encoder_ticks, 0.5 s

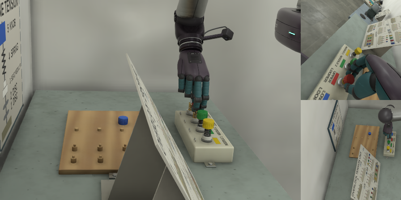R joints -29 78 -53 119 -84 -89 -3, 343 1 75, 0 -1 -100, -8 100 -1, 16, tips 14 31 124, 24 63 125, 6 61 125, -10 40 59, -21 40 54. Torso joints 843. Base. Camera 511 1062 423, -4 -95 -30, -100 3 5
1719,2936,1446,3404,1090,1040,2015,16,14,31,124,24,63,125,6,61,125,-10,40,59,-21,40,54,843,0,0,2048

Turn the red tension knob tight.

1754,2847,1635,3639,1650,1205,2321,1,18,54,116,22,53,122,6,55,122,-10,41,57,-22,42,51,843,0,0,2048
